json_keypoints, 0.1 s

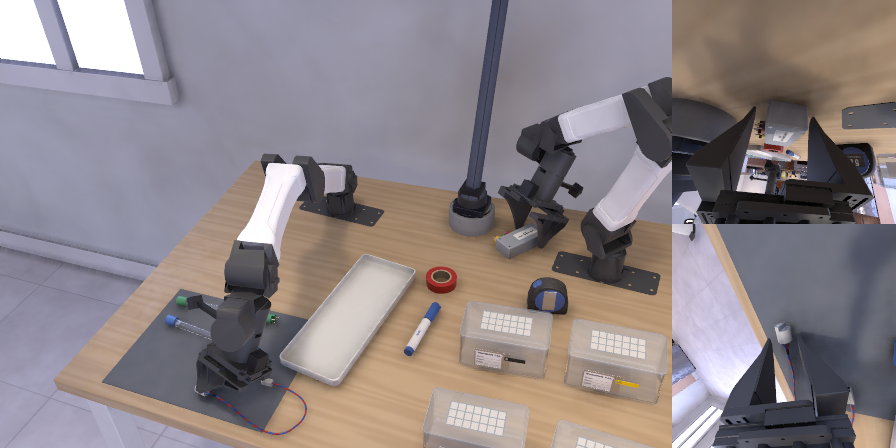R 640 -263 24, 42 -21 -88, -89 9 -44, 33. L 13 138 14, 42 -29 -86, 57 82 0, 70. Camera 1206 380 947, -69 -42 -60, -46 88 -8
{"right": {"points": [590.0, -238.1, 129.9, 663.9, -265.1, 35.5, 616.6, -260.4, 12.0]}, "left": {"points": [-37.3, 172.9, 117.3, 38.7, 175.1, 14.1, -12.3, 100.9, 14.2]}}

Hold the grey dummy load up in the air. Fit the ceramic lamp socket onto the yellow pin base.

{"right": {"points": [591.1, -238.4, 128.6, 662.9, -265.1, 33.0, 619.4, -260.8, 11.6]}, "left": {"points": [-36.3, 172.5, 117.5, 38.1, 174.0, 14.1, -10.2, 103.2, 13.8]}}
